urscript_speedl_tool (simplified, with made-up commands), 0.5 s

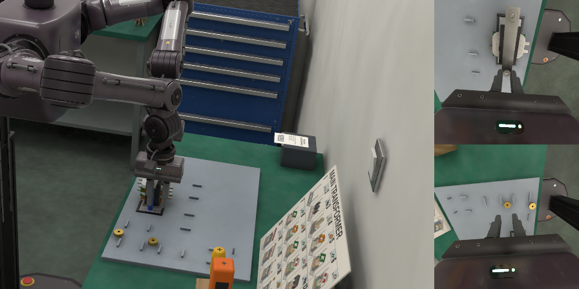R -51 827 1271, 0 100 0, -99 0 11, 24. L -62 855 1538, 0 100 0, -99 0 11, 16. Base. Camera 975, 5 46 89, 99 -12 0

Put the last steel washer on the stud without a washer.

right: speedl(in_tool([0.000, 0.000, 0.000, 0.00, 0.00, 0.00]), a=5)
right: rq_move(199)
left: speedl(in_tool([0.001, 0.000, 0.014, 0.00, 0.00, 0.00]), a=5)
left: rq_move(234)
set_base([0.000, 0.000, 0.000])
